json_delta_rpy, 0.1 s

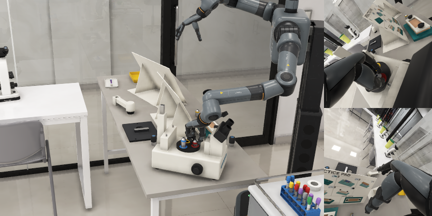R 563 68 493, 0 0 -100, 100 0 0, 96, tips 17 -13 122, 29 106 123, 6 107 125, -18 107 121. L 450 556 138, 0 -2 -100, -77 64 -1, 18, tips 22 -31 123, 25 -64 124, 6 -65 124, -13 -42 57. Base. Camera 278 2343 1059, 17 -90 -39, -98 -19 2

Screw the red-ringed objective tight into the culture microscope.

{"left": {"position": {"x": -0.1, "y": -0.1, "z": -0.5}, "rotation": {"roll": 0.0, "pitch": 0.3, "yaw": 9.8}, "grip": 0.22, "thumb": {"thumb_x": -2.4, "thumb_y": 1.3, "thumb_z": 0.6}, "ring": {"ring_x": -0.2, "ring_y": 0.8, "ring_z": 3.9}}}
